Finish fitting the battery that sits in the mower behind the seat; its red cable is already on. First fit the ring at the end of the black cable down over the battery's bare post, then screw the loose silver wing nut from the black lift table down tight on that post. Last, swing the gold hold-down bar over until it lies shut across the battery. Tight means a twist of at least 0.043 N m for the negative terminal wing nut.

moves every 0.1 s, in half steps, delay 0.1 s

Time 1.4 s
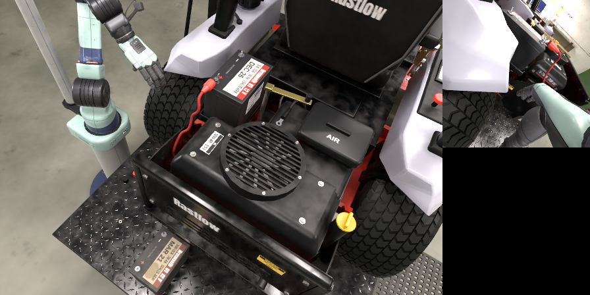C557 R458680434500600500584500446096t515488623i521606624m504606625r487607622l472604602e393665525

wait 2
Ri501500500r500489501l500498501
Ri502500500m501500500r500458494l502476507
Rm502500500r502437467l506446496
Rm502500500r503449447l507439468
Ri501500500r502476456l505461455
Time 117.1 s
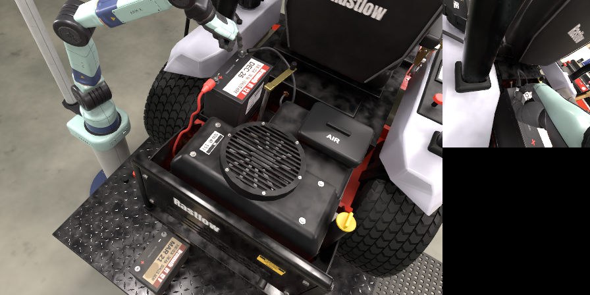C557 R516651436501600499598500519000t532578594i521603623m505540564r490538559l478537555e409646447

R526508500502494502500i511503500
R525510492i511504499
R519512486i508508499
R512514481i508511498
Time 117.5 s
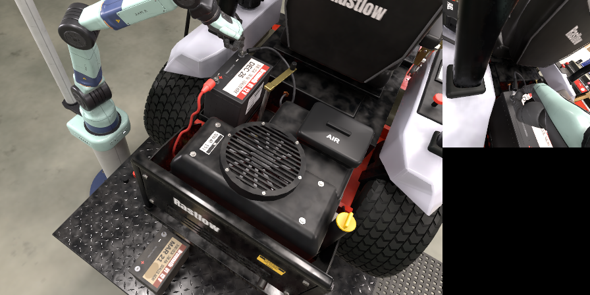C557 R520650435502600500598498520000t532578594i527591626m505540564r490538559l478537555e412647445

R504514478i507515497
R496514478i506518495
R490510481i505519494
R481506488i503519494
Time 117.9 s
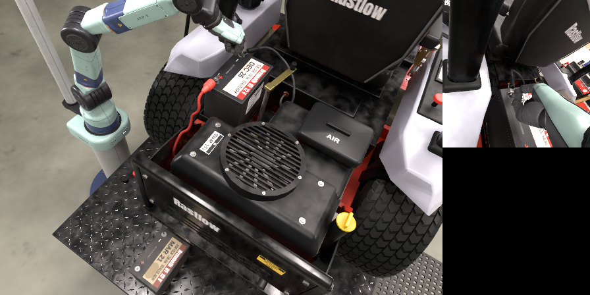C557 R519651431501600500598499521000t532578595i534596625m505540564r490538559l478537555e412647443

R478504494i502520493
R478502504i500517493
R479500512i499516493
R484500521i499512494
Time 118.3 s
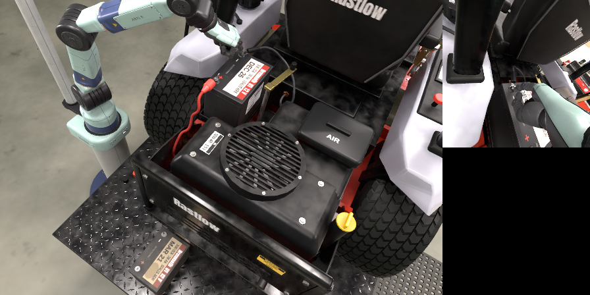C557 R515652430500600500598500521000t532578595i535612620m505540564r490538559l478537555e408646445

R490498525i498510495
R497500528i497508496
R503498528i499507496
R506498525i501506497
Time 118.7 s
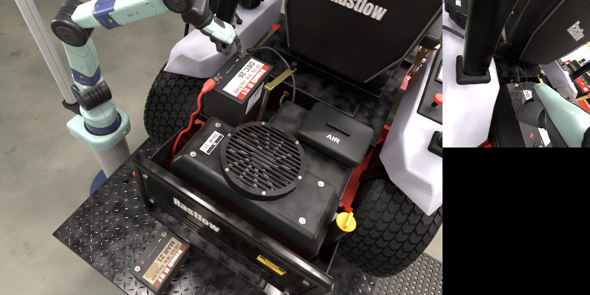C557 R513652433500600499598500520000t532578595i526616619m505540564r490538559l478537555e406645448

R507500517i502506497
Ri506506497
Ri508504498
Ri509504498
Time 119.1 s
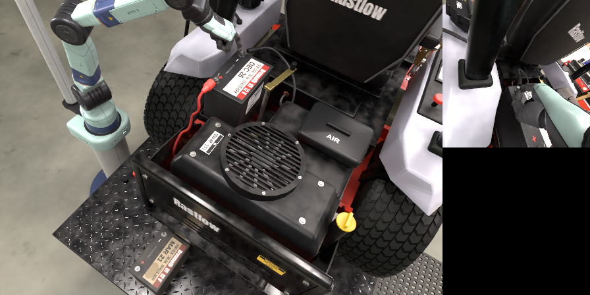C557 R514652435500600499598500520000t532578595i522614620m505540564r490538559l478537555e406645448

Ri510503499
R501502506i511503499
R500502502i511502499
R497502494i512502499
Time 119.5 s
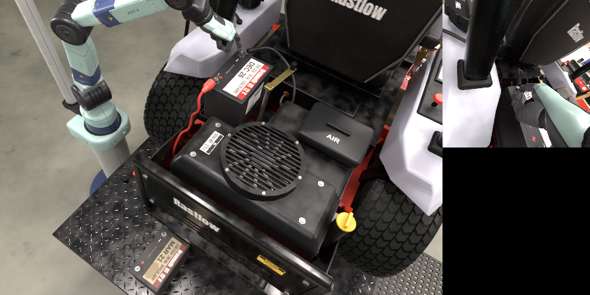C557 R514652435500600500598500519000t532578595i524613620m505540564r490538559l478537555e406645448

R497502488i511501499
R502502482i509500499
R508500481i508498500
R514500481i506496501
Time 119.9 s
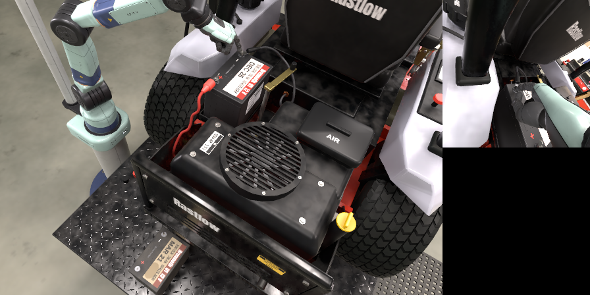C557 R514652432500600500598500520000t532578595i532615619m505540564r490538559l478537555e407646447

R519500486i504497501
R521500490i497497501e524510476
R518500496i497498501
R516500499i497500500
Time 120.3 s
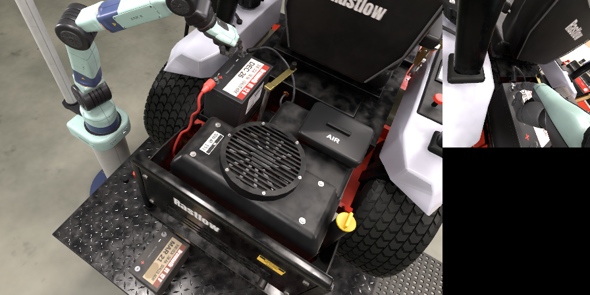C557 R517652430500600500598500521000t532578595i535608621m505540564r490538559l478537555e411647443

R514502503i495501500
R512500505i498501500
R512502505i497502500
R513502507i497504499
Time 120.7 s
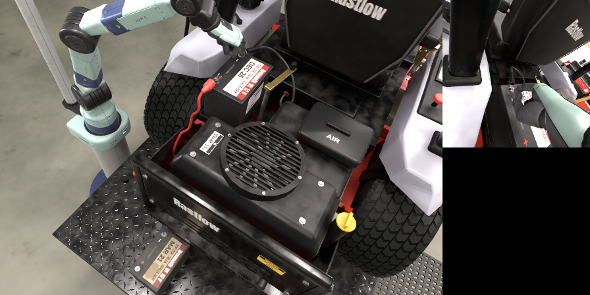C557 R519652430500600500598500522000t532578595i531605623m505540564r490538559l478537555e413648442

R513502509i497506498
R511502511i497506498
Ri499506498
Ri501505498
